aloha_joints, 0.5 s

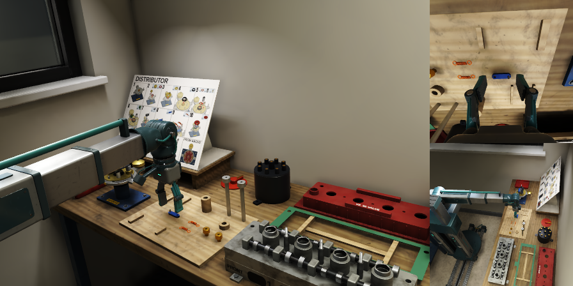R joints 83 89 124 124 0 -89 10, 139 -702 51, 0 0 -100, 100 -4 0, 58. Torso joints 654. Base. Camera -609 -66 587, 62 -71 -34, -77 -63 -8
[1.446, 1.549, 0.124, 0.124, 0.004, -1.548, 0.167, 0.61, 0.654, 0.000, 0.000, 0.000]

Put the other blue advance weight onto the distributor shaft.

[1.446, 1.513, 0.124, 0.124, 0.004, -1.512, 0.167, 0.61, 0.654, 0.000, 0.000, 0.000]
